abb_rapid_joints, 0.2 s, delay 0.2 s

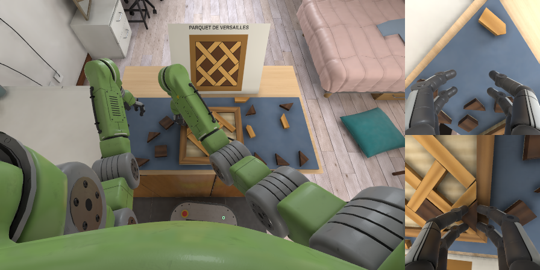R joints -39 32 6 68 120 141 66, 492 107 59, 1 -11 -99, -11 99 -11, 13, tips 19 -14 146, 18 15 146, -18 14 147, -18 -15 146. L joints 21 -13 64 56 129 136 -110, 475 346 74, 0 0 -100, 79 -62 0, 59, tips 18 38 147, 18 -38 146, -18 -37 147, -18 37 147. Torso joints 747. Base. Head 5 64. Camera 95 8 752, 43 4 -90, 9 -100 0
T_ROB_R: MoveAbsJ [-39.0,31.8,6.2,68.2,120.1,140.8,66.3], vmax, fine, tool0;
T_ROB_R: g_MoveTo 13.2;
T_ROB_R: Set_thumb [18.7,-14.1,146.1];
T_ROB_R: Set_index [18.4,15.1,146.1];
T_ROB_R: Set_middle [-18.4,14.0,146.6];
T_ROB_R: Set_ring [-18.4,-15.3,146.3];
T_ROB_L: MoveAbsJ [20.6,-12.7,63.6,56.3,128.9,136.2,-110.0], vmax, fine, tool0;
T_ROB_L: g_MoveTo 59.4;
T_ROB_L: Set_thumb [18.4,37.7,146.9];
T_ROB_L: Set_index [18.4,-37.7,146.3];
T_ROB_L: Set_middle [-18.4,-37.3,146.7];
T_ROB_L: Set_ring [-18.4,37.3,146.5];
Set_torso [747.0];
Set_base [0.0,0.0,0.0];
Set_head [5.4,64.3];

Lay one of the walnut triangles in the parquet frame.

T_ROB_R: MoveAbsJ [-38.8,31.7,5.7,68.2,120.9,139.8,67.4], vmax, fine, tool0;
T_ROB_R: g_MoveTo 0.0;
T_ROB_R: Set_thumb [18.5,-5.8,143.1];
T_ROB_R: Set_index [19.4,3.9,141.9];
T_ROB_R: Set_middle [-17.4,1.6,142.2];
T_ROB_R: Set_ring [-17.4,-2.5,141.3];
T_ROB_L: Set_thumb [18.4,37.0,146.9];
T_ROB_L: Set_index [18.4,-37.9,146.2];
T_ROB_L: Set_middle [-18.4,-37.7,146.7];
T_ROB_L: Set_ring [-18.4,37.8,146.5];
